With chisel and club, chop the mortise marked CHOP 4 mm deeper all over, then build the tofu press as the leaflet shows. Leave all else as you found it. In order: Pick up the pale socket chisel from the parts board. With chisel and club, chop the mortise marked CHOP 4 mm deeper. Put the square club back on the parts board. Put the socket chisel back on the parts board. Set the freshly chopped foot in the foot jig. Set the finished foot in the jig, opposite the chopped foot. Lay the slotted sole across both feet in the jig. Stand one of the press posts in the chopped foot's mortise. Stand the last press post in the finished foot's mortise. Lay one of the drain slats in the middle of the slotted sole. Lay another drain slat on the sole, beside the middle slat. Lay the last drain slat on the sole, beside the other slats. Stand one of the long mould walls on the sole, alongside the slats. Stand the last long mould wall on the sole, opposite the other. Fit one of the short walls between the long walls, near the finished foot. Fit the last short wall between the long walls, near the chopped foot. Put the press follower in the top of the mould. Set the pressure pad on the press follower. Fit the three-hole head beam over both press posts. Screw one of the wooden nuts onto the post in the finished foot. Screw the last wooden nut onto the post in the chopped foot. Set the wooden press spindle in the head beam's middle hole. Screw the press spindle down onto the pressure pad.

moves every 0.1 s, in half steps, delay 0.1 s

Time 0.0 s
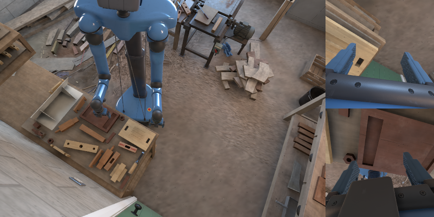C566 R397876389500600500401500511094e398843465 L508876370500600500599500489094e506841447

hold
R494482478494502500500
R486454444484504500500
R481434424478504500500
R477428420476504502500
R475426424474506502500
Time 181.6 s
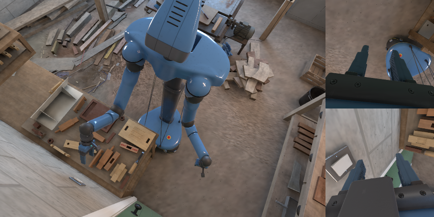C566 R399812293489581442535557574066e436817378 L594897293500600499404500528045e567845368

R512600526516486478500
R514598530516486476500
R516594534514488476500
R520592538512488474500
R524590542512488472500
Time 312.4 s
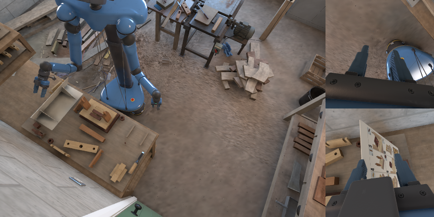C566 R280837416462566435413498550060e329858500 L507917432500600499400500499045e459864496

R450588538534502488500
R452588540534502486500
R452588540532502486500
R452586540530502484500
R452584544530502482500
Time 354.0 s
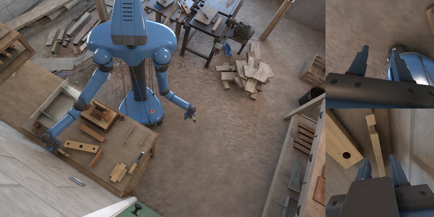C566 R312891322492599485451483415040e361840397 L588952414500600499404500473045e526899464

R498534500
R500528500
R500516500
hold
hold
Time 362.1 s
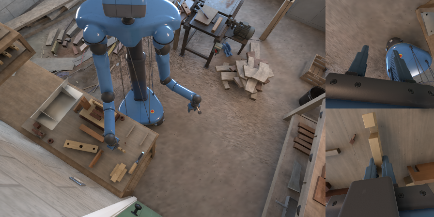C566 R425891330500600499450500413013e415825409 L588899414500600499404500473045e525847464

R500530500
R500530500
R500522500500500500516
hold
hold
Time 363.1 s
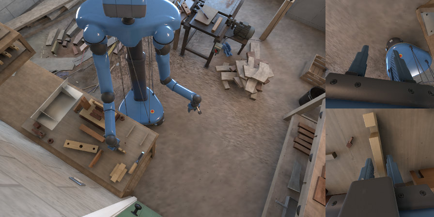C566 R425897330500600500450500413029e415824408 L588900414500600499404500473045e525847464

R500476502
R500460502
R500452500
R500468500
hold
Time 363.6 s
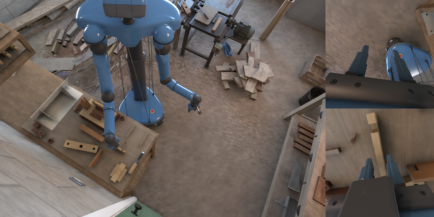C566 R425888329500600499450499413029e415825409 L588899414500600499404500473045e525847464

hold
hold
hold
hold
R500482500500500500511
R500468500
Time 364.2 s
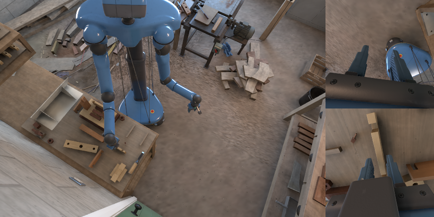C566 R425888330500600500450500413029e415825409 L588900414500600499404500473045e525847464

R500476500
R500492500
hold
hold
hold
hold
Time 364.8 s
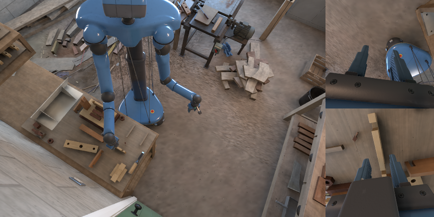C566 R425884329500600500450500413040e415825409 L588900414500600499404500473045e525847464

R500528502
R500558502
R500558502
R500544500
R500540500
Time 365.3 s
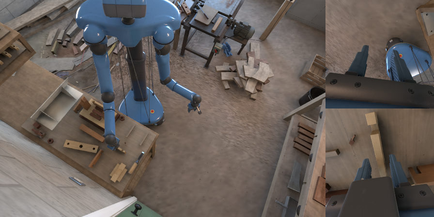C566 R425894330500600500450500413040e415824408 L588899414500600499404500473045e525847464

R500538500
R500538500
R500534500
R500522500
hold
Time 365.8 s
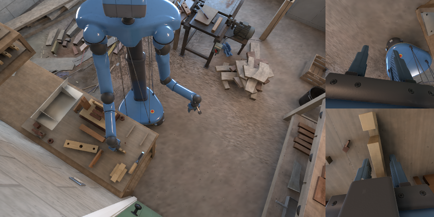C566 R425905330500600500450500413040e416821405 L588900414500600499404500473045e525847464

hold
R500498502500500500460
hold
hold
hold
hold
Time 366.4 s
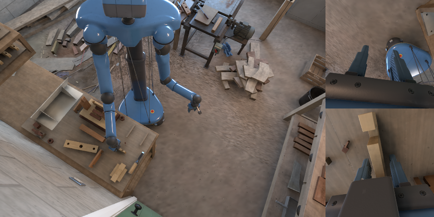C566 R425905330500600500450500413028e416821405 L588899414500600499404500473045e525847464

hold
R500498500
R500490500
R500476500
R500462500
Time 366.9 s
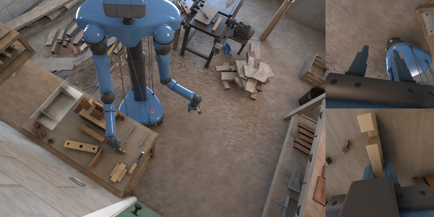C566 R425904330500600500450500413018e415822406 L588900414500600499404500473045e525847464

R500454502
R500468502
R500488500
hold
hold
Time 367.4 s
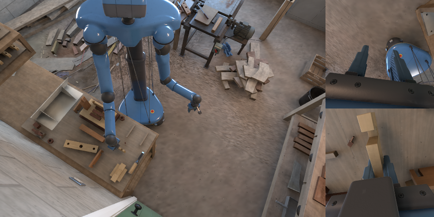C566 R425896330500600500450500413018e415824408 L588899414500600499404500473045e525847464

hold
R498468476494500498500
R498438450486500498500
R498426442484500498500
R496430444486500498500
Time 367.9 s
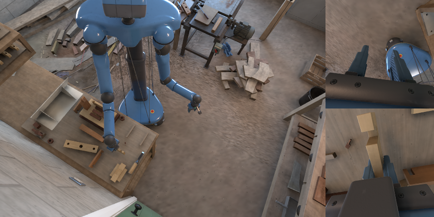C566 R425888323501600493450495413018e415821405 L588899414500600499404500473045e525847464

R496426444484500498500
R496432450484500500500
R496458470
R498484492
hold
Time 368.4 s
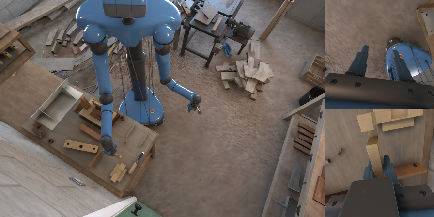C566 R424872311502598483450486415018e415817401 L588900414500600499404500473045e525847464

hold
R500500500
hold
B498498500
B493495500
B485490500
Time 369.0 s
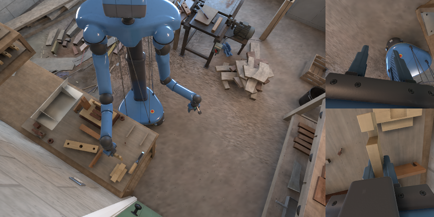C566 R424872311502598483450486415018e414817401 L588900414500600499404500473045e525847464

B477485501
R496494508498500498500 B469481501
B463477501
B458473501
B454470501
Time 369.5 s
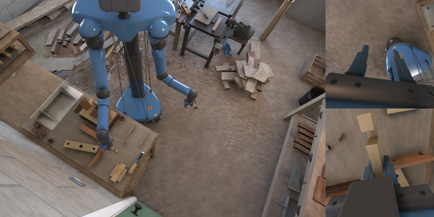C566 R415873324502598482450486414018e405817415 L579900428500600499404500473045e516847478

B451469501
B449468501
B449467501
B450468501
B452469501
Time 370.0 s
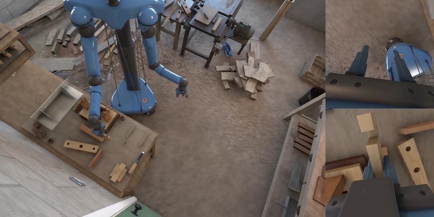C566 R397873351502598482451486414018e387817441 L561900455500600499404500472045e498847505

B455471501
B460474501
B465478501
B472482501
B479487500
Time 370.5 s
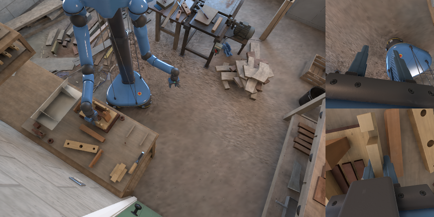C566 R382872374503598482451486414018e372817464 L545899479500600499404500472045e482847528

B487492500
hold
hold
hold
hold
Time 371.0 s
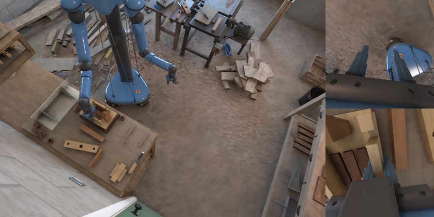C566 R378872380503598482451486414018e368817469 L541899485500600499404500472045e478847534

hold
hold
hold
hold
hold
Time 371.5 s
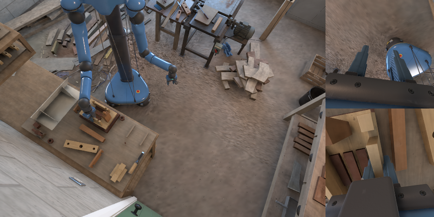C566 R378872380502598482451486414018e368817469 L541899485500600499404500472045e478847534

R488512518512500502500
R476526538522500504500
R472534540524502502500
R476536534520502502500
R486534522512500502500
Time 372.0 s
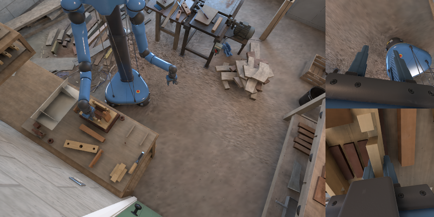C566 R374877385501600495451496413018e366816468 L542900485500600499404500472045e478847534

R496532508
R500518502
R500504500500500500500
hold
hold
